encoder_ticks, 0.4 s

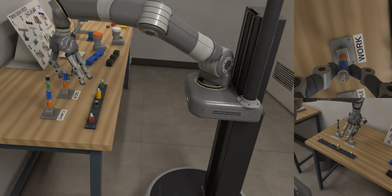R joints -40 58 -73 79 25 98 134, 693 15 979, 0 0 -100, -96 26 0, 15, tips 0 -20 176, 30 101 174, 0 18 178, -30 97 176. Torso joints 705. Base. Camera 367 1215 1541, -2 -88 -48, -100 -2 8
1587,2705,1217,2944,2331,3168,3576,15,0,-20,176,30,101,174,0,18,178,-30,97,176,705,0,0,2048

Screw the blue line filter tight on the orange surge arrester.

1573,2746,1159,2945,2362,3216,3778,0,0,-2,169,30,107,170,0,-8,167,-30,94,177,705,0,0,2048
